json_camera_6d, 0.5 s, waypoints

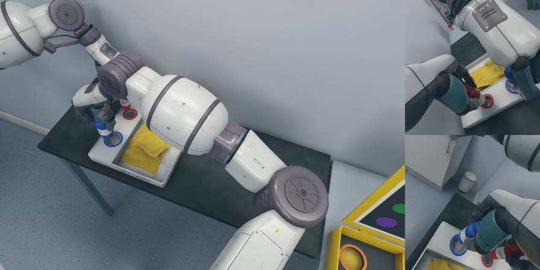R -302 -37 791, -4 54 84, -93 -34 17, 34, tips 21 28 153, 30 81 154, 6 83 154. L -255 -137 841, -4 55 84, -92 -34 18, 20, tips 21 -39 153, 30 -82 154, 5 -77 154. Base. Camera 777, 4 -55 -84
{"right": {"position": [-0.302, -0.037, 0.791], "rotation": [-0.377, 0.770, -0.515, -0.925, -0.338, 0.172], "gripper": 0.034, "thumb": [0.021, 0.028, 0.153], "index": [0.030, 0.081, 0.154], "middle": [0.006, 0.083, 0.154]}, "left": {"position": [-0.255, -0.137, 0.841], "rotation": [-0.379, 0.765, -0.520, -0.924, -0.339, 0.175], "gripper": 0.020, "thumb": [0.021, -0.039, 0.153], "index": [0.030, -0.082, 0.154], "middle": [0.005, -0.077, 0.154]}, "base": [0.000, 0.000, 0.000]}

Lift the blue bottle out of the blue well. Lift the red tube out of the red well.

{"right": {"position": [-0.383, -0.052, 0.813], "rotation": [-0.376, 0.770, -0.516, -0.926, -0.336, 0.173], "gripper": 0.018, "thumb": [0.022, 0.046, 0.149], "index": [0.030, 0.071, 0.151], "middle": [0.007, 0.077, 0.152]}, "left": {"position": [-0.325, -0.166, 0.874], "rotation": [-0.378, 0.764, -0.523, -0.925, -0.337, 0.176], "gripper": 0.005, "thumb": [0.023, -0.056, 0.148], "index": [0.030, -0.070, 0.151], "middle": [0.006, -0.073, 0.152]}, "base": [0.000, 0.000, 0.000]}
